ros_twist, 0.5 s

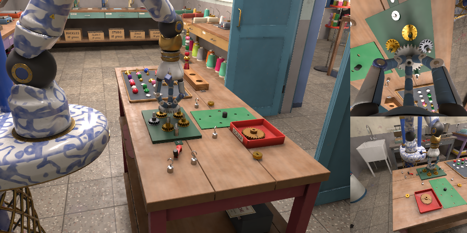R 437 90 934, 0 1 -100, -66 75 0, 16, tips 0 -14 146, 14 9 146, -15 9 146. Base. Camera 219 -740 1300, 25 87 -44, 96 -27 2

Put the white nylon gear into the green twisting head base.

twist: {linear: {x: -0.004, y: 0.006, z: -0.033}, angular: {x: 0.00, y: 0.00, z: 0.00}}
gripper: {position: 0.001}
thumb: {thumb_x: 0.000, thumb_y: 0.000, thumb_z: 0.000}
index: {index_x: 0.000, index_y: 0.000, index_z: 0.000}
middle: {middle_x: 0.000, middle_y: 0.000, middle_z: 0.000}
cmd_vel: {linear: {x: 0.000, y: 0.000}, angular: {z: 0.000}}
